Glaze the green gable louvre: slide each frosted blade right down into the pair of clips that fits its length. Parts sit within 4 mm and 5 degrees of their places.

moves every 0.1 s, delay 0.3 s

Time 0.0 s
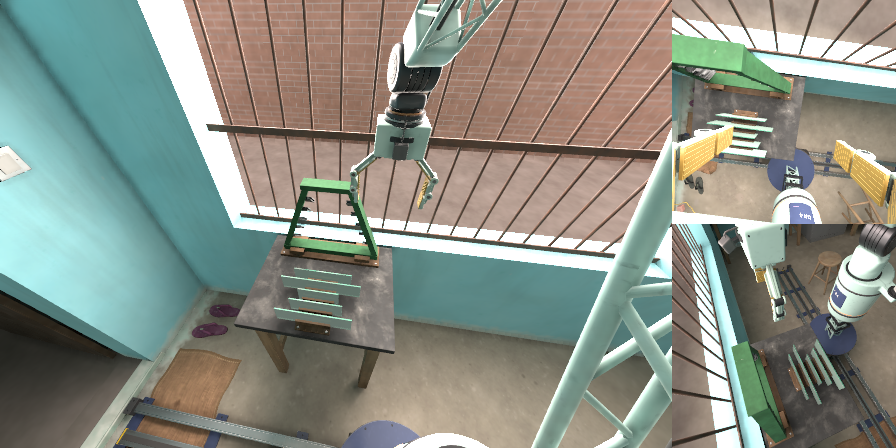C542 R538600387500600500599500483176e547447291

hold
B500497504
B500488515
B500477529
B500466542
B498456554
B496449563
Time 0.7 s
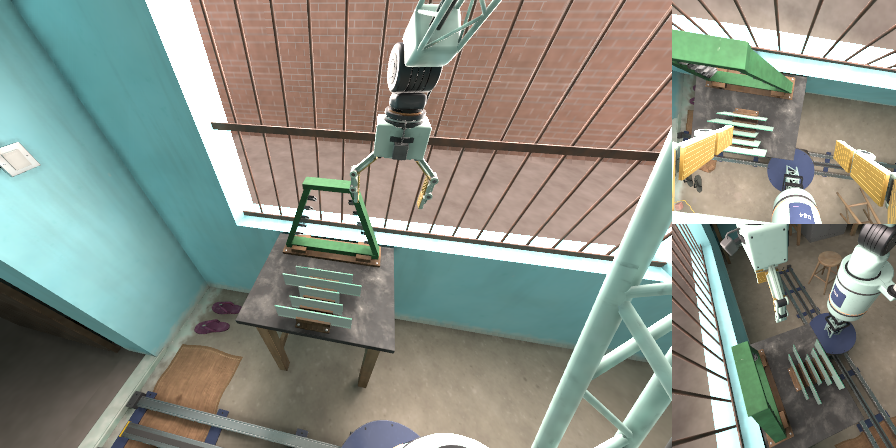C542 R538600387500600500599500483176e547447291

B494444569
B490443572
B487444572
B485447569
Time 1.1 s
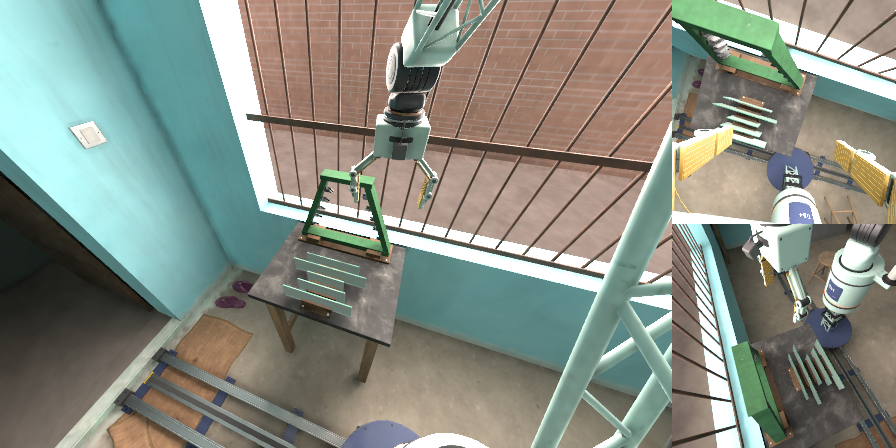C542 R538600387501600500599499483176e545447292

B483453562
B483461553
B486470542
B490480529
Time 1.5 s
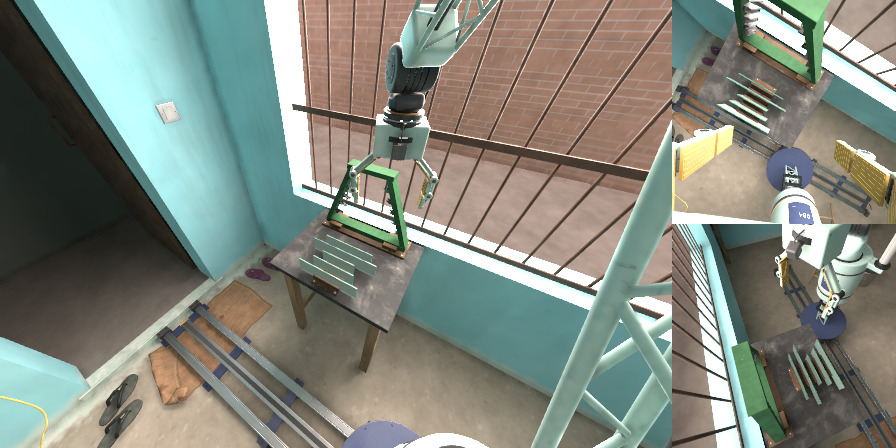C542 R538600387501600500599499483176e546447293

B495490515
hold
hold
hold
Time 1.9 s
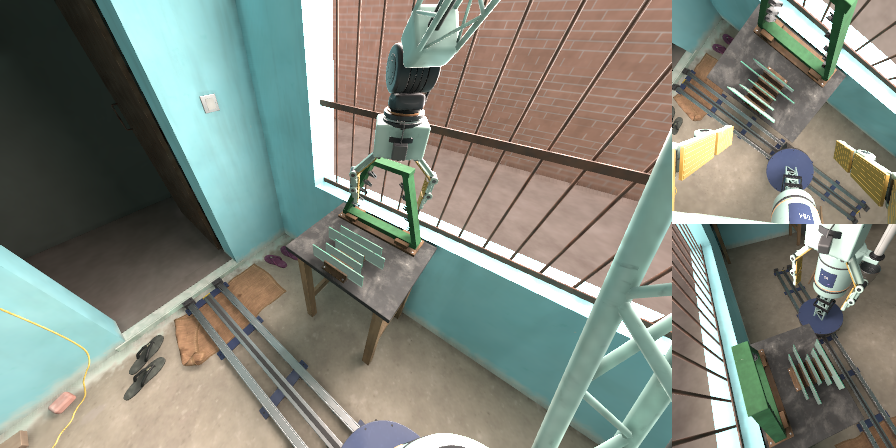C542 R538600387501600500599499483176e546447291

hold
hold
R499501501500500500460
R498507507500499500460
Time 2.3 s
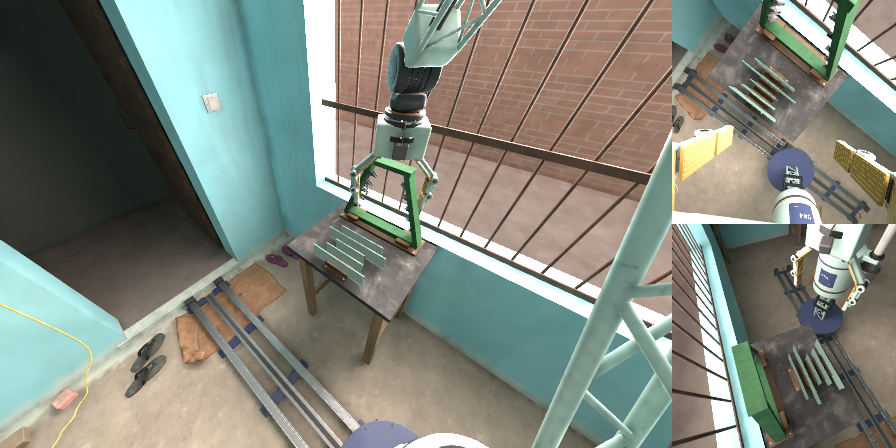C542 R538600387500600500599500483176e547447291

R495514514500497500460
R492523522500491500460
R489528527500486500460
R488532531501483500460
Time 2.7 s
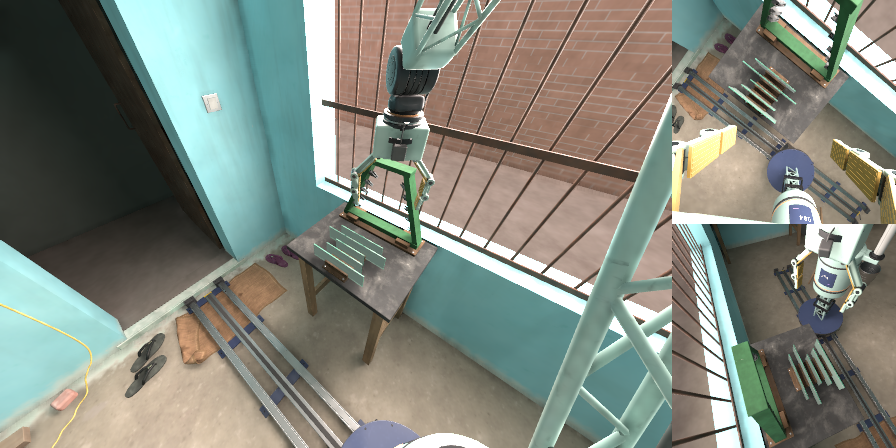C542 R537602389500600500599500485161e547447293

R489534531501482500460
R489534530501482500460
R489536530502481501460
R490537528502481501460
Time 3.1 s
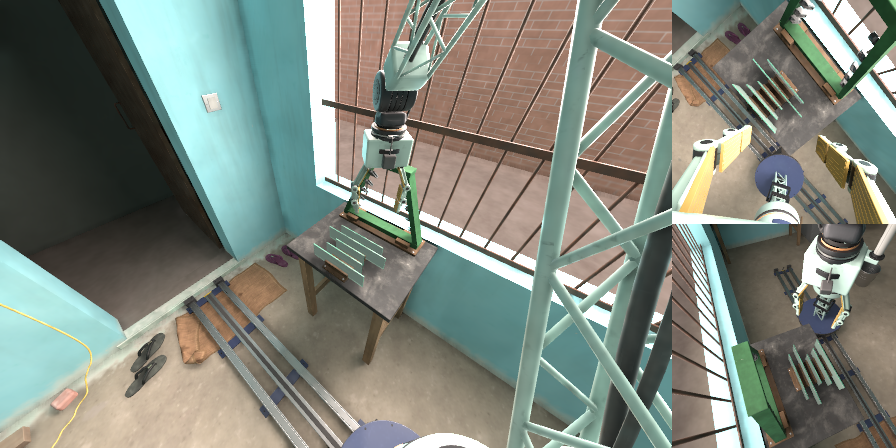C542 R533615401500600499600500507116e544455308

R491538526502482501460
R491540524502482501460
R491541523503481500473
R492542520503481500500
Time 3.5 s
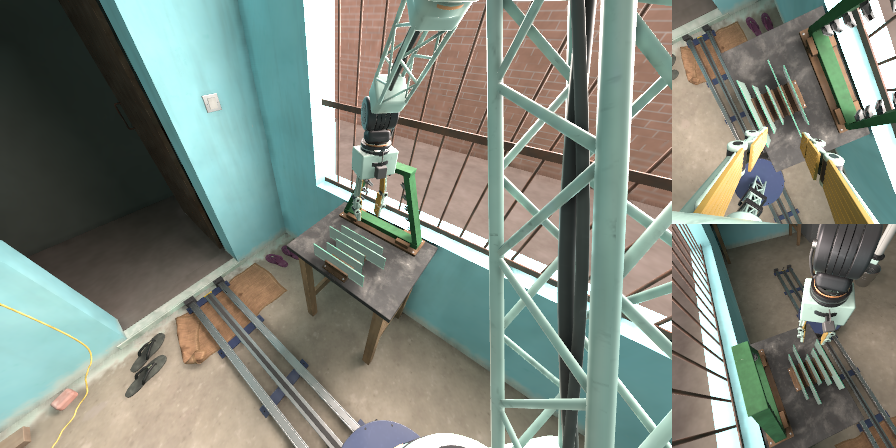C542 R528631414500600498594500535058e540466326

R493543517502481501500
R495544514502482501500
R496543511502484501500
R497538506502488500500
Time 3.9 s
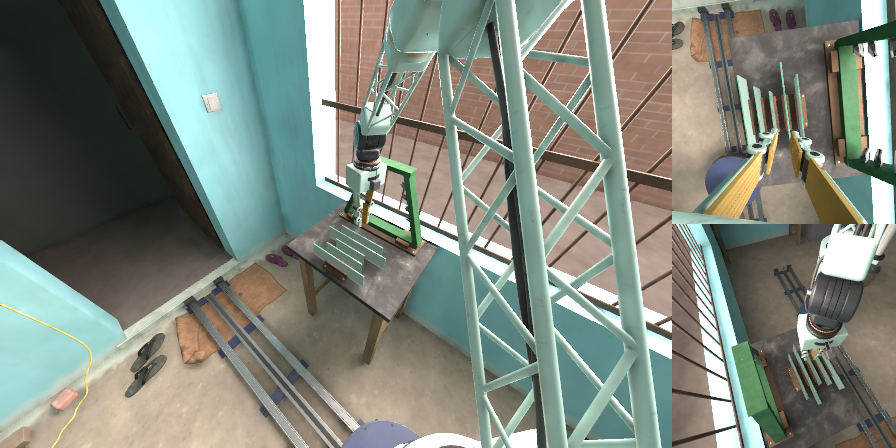C542 R524649423501600499580500560024e537478342

R499532504502493500500
R499520501
R500511500
R500505499
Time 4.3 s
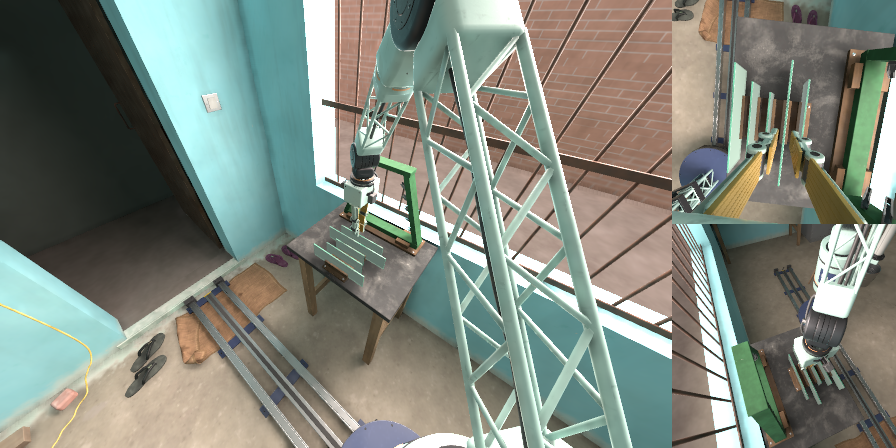C542 R523668427500600498565501576024e534490353

hold
R500501500
hold
hold
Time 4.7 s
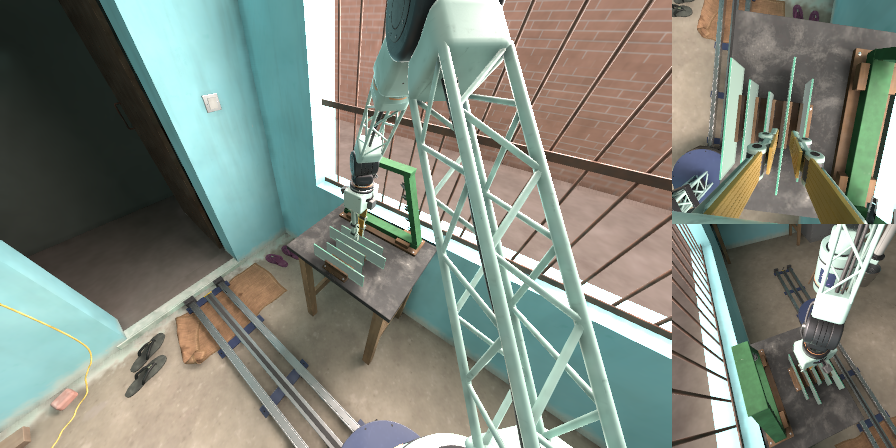C542 R523672427500600500565500576024e534494356

hold
hold
R500500500500499500500
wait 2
R498509503
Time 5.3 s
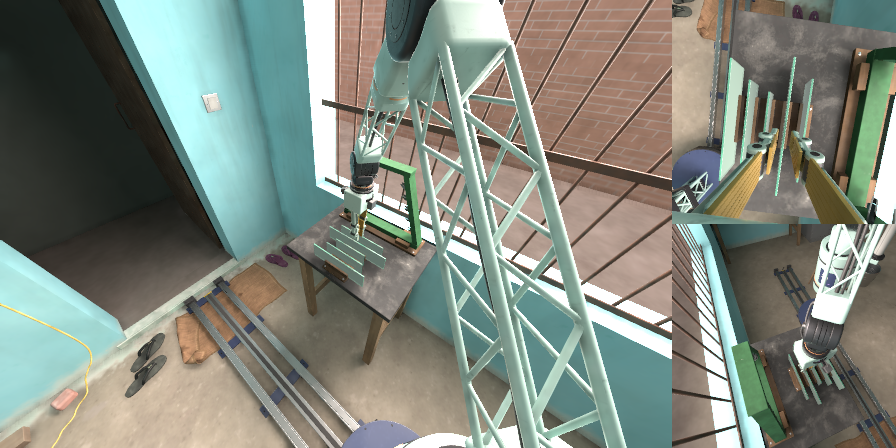C542 R523672427500600500565500576024e534494357

R496518505
R497528504
R499530501
R500525500
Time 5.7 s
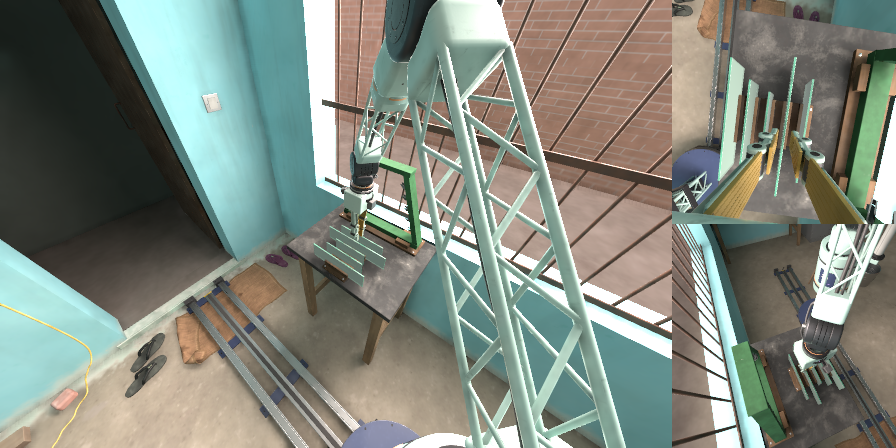C542 R522674428500600500564500577024e533495358

R500516500
R500506500
hold
hold
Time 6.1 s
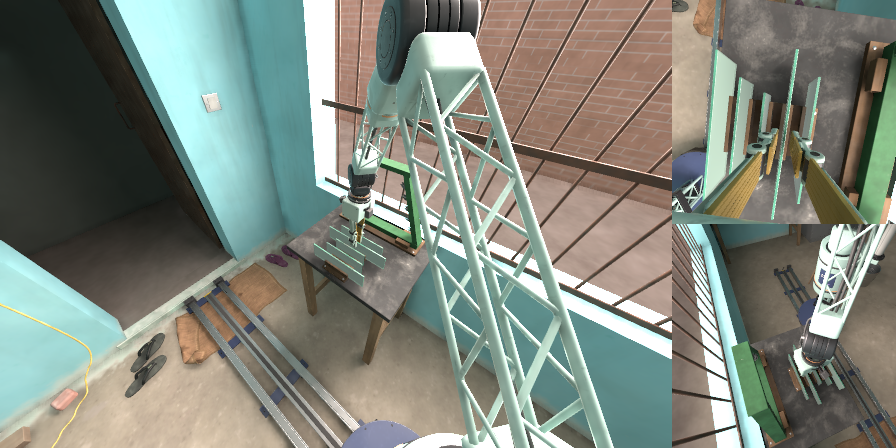C542 R522686429500600499564500577024e532503364

R500500500500500500476
R500500500
hold
hold
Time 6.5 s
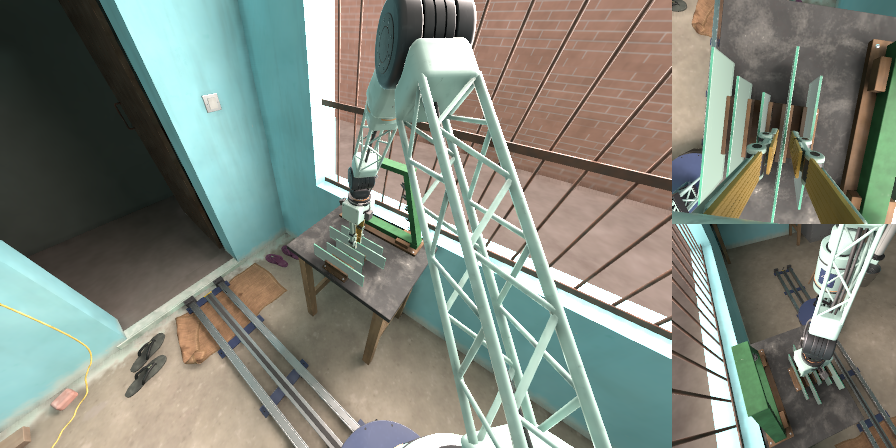C542 R522687429500600500564500577024e532504364

hold
hold
R500499500
R500492500
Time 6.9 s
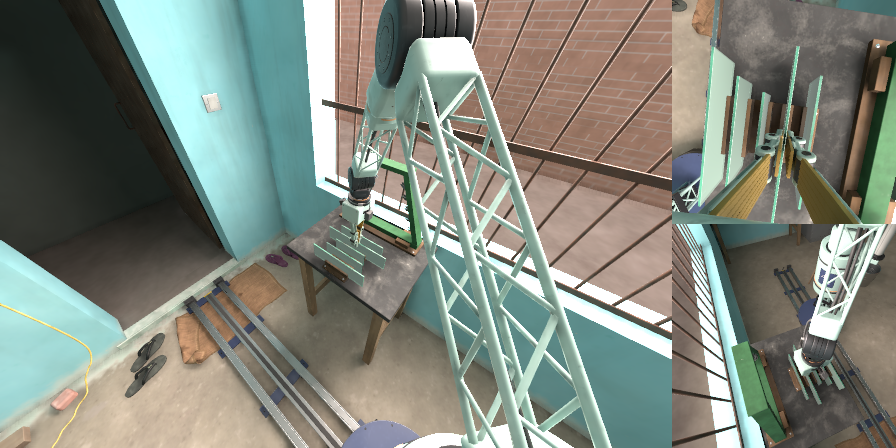C542 R522687429500600500564500577004e532504364

R500482500
R500468500
R501459501500500500500
R503452503502500499500
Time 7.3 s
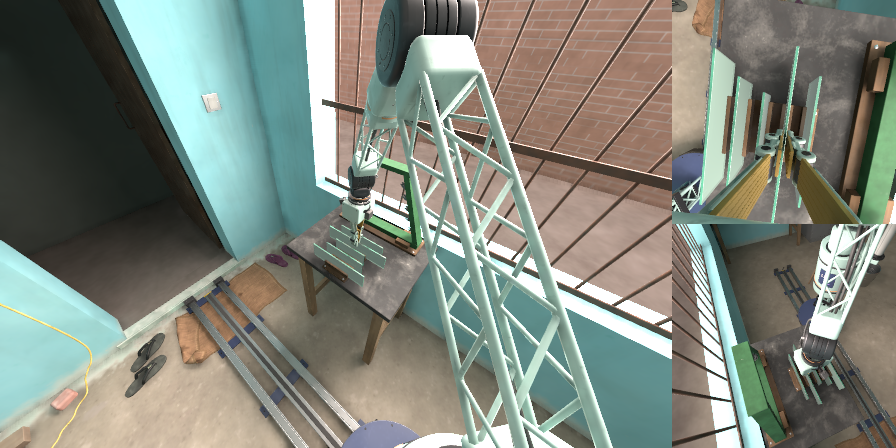C542 R522685429500600500564500577004e532504364

R506452506504500497500
R510458511507500493500
R513466515511500489500
R513477517513500488500
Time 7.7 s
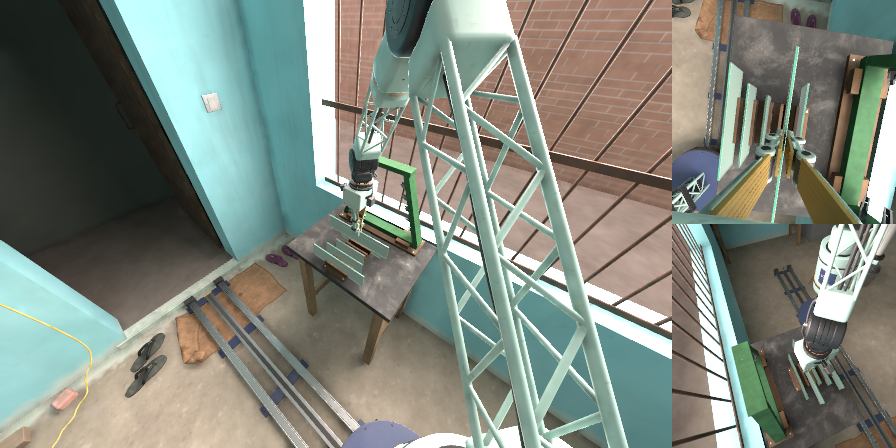C542 R523667430501600503564497577004e533492355

R512486517513500488500
R512493516511500489500
R511497514510500491500
R510499514510500492500
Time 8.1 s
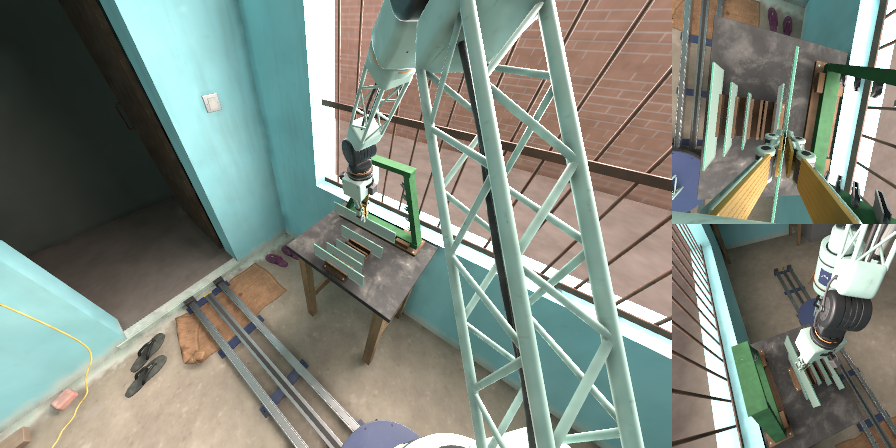C542 R528654436515597519562476575004e531482346

R510502514510500491500
R511505514509501491500
R510506514509500492500
R510508514510500492500
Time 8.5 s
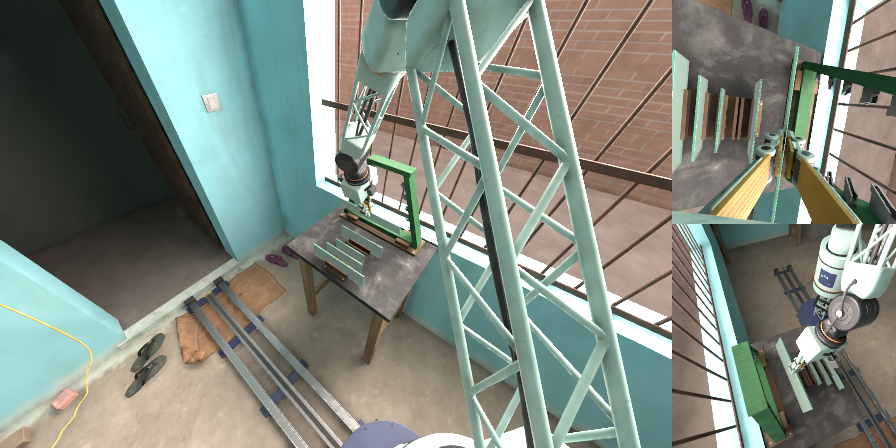C542 R534653443527590533558457569004e527482344

R511510514511500491500
R511514516511500491500
R512515515509500492500
R509513512506500494500
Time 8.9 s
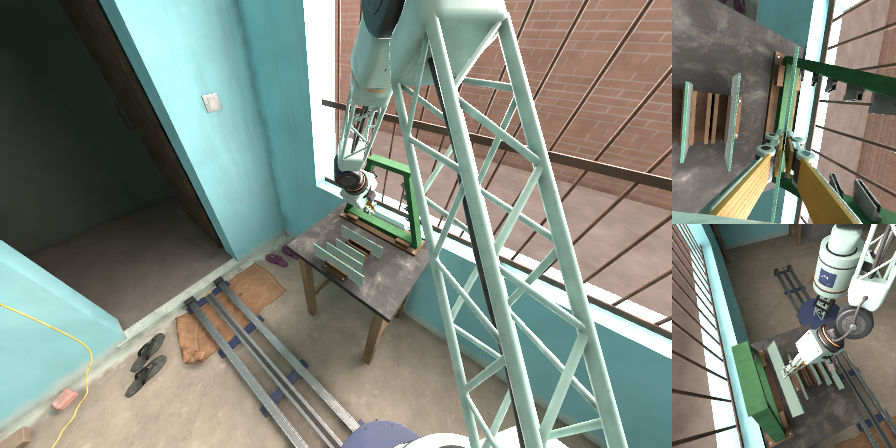C542 R539655449537581545552441562004e524487348

R506509508503500497500
R503505504
R502502502501500500500
R501501501
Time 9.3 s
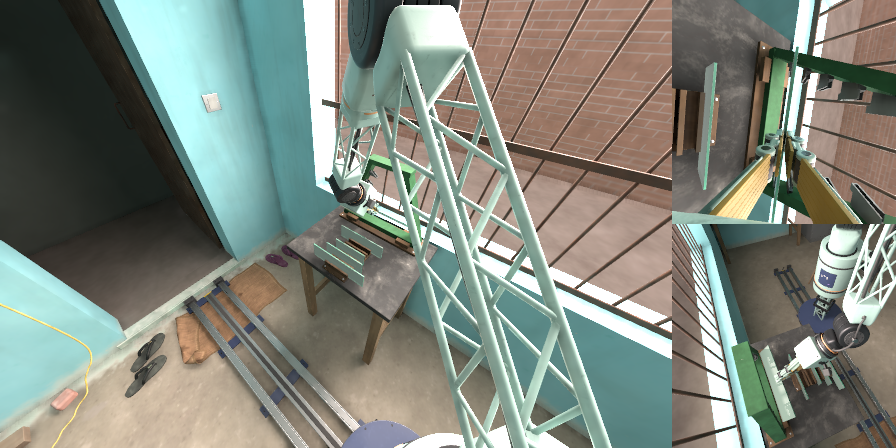C542 R543661454545572553546431555004e520496355

hold
hold
R500500500
hold
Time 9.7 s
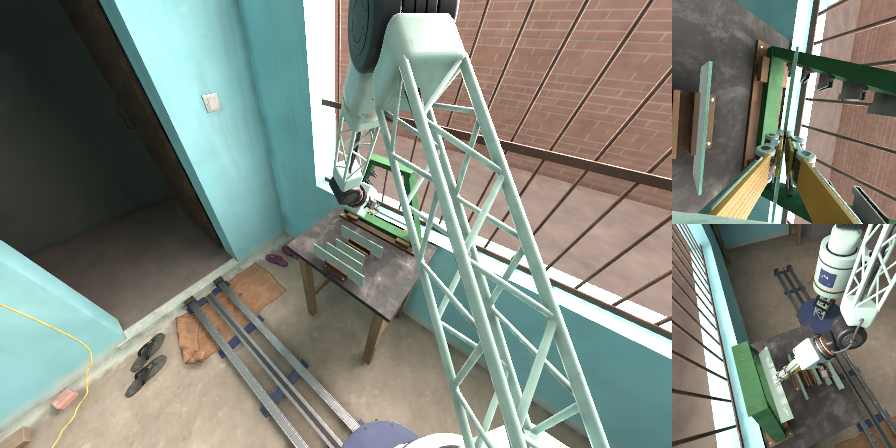C542 R544662456545571554546429554004e520498357

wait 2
R503503502501500499500
R505507504
R506509506
R505508506
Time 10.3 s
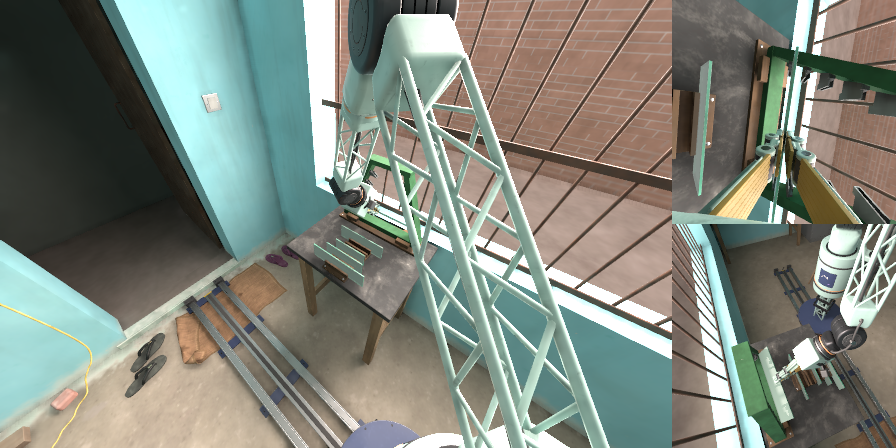C542 R544662456545571554546430554004e520498357

R504508505
R504510505
R506511507
R507512510
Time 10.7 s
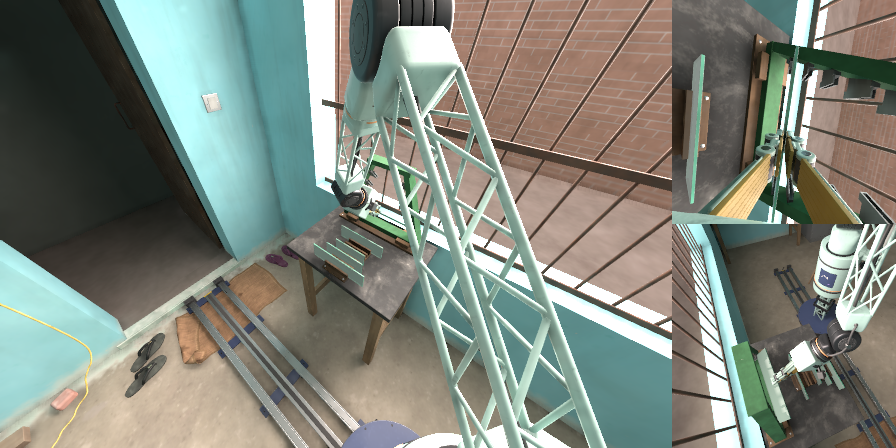C542 R547666458546570554545429554004e521501360

R509513510
R509514511
R509513510
R507510508
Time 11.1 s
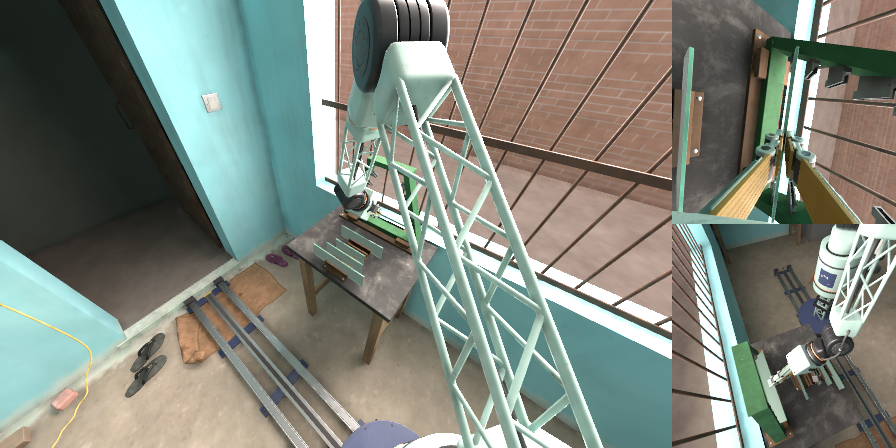C542 R549671461546570554545429554004e522506364

R505507506
R504504504
hold
R500500500
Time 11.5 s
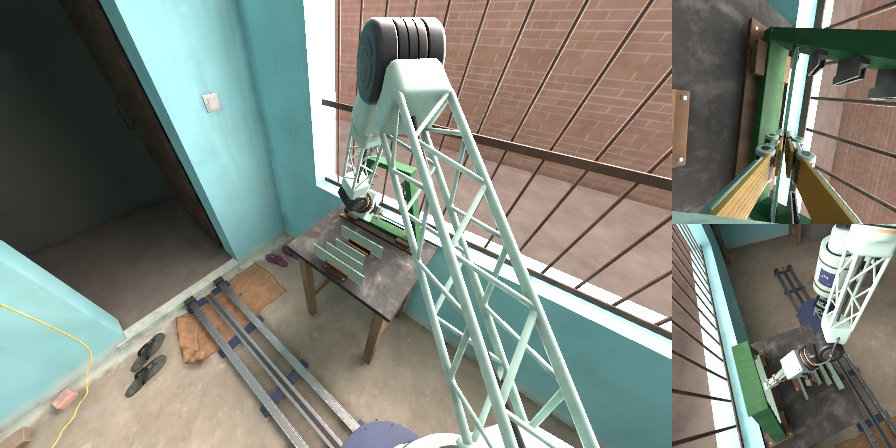C542 R553677466546570554545429554004e525512368

R500500500
hold
R500500500500500500518
hold
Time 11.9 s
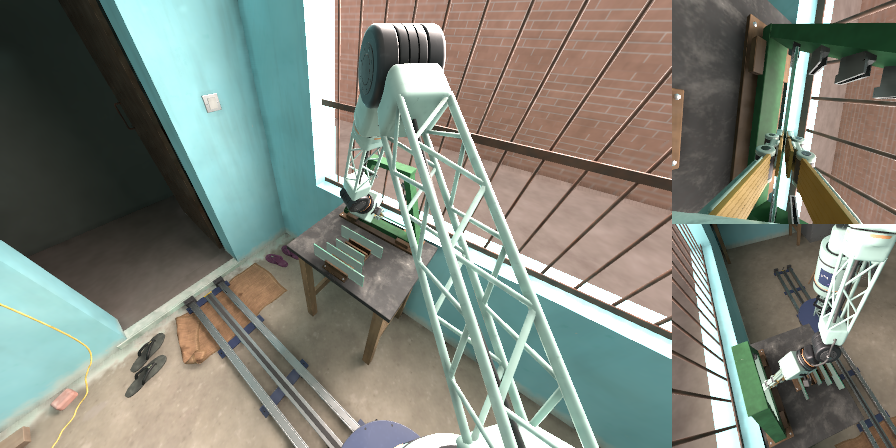C542 R554678467546570555545429554004e526513369

hold
hold
hold
hold
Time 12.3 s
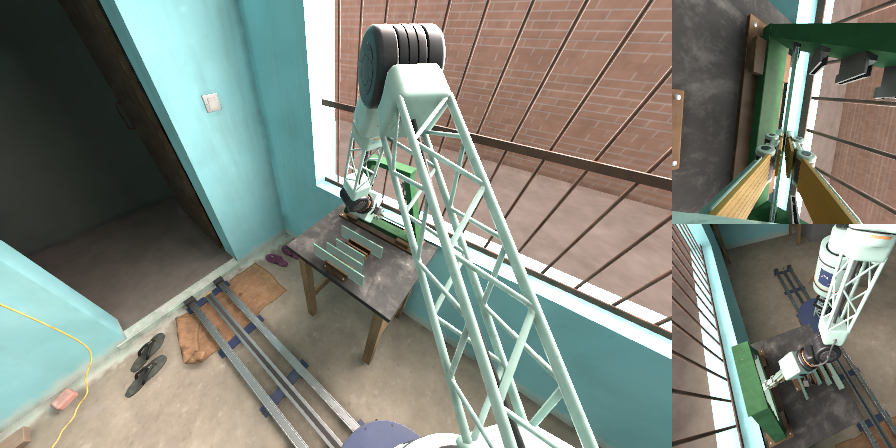C542 R554678467546570555545429554010e526513369

R500499499
R496494495
R491488490
R484482482499500500500
R478481474497500502500
